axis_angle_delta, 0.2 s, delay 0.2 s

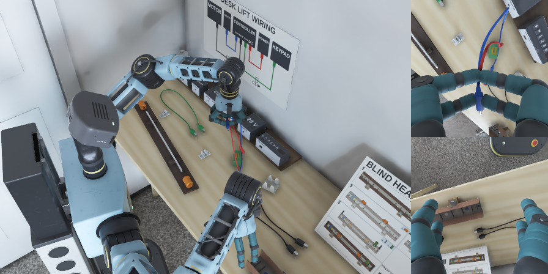R 356 -316 198, 0 0 -100, -1 100 0, 112, tips 19 -66 131, 19 66 131, -19 66 131, -19 -66 131. L 501 90 206, 0 4 -100, 93 -37 -1, 0, tips 19 6 107, 19 -5 109, -19 -11 108, -19 10 106. Base. Camera 87 -782 1142, 25 65 -72, 93 -36 0

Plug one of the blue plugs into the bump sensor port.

right position: 0.0 0.0 0.0; rotation: -0.96 -0.27 -0.05 0.1; index: 0.0 0.0 0.0; middle: 0.0 0.0 0.0; ring: 0.0 0.0 0.0
left position: -0.3 1.5 0.4; rotation: -0.02 -0.05 1.00 16.3; thumb: 0.0 -1.0 -0.8; index: 0.0 1.7 -1.7; middle: 0.0 1.5 -1.4; ring: 0.0 -1.3 -1.1
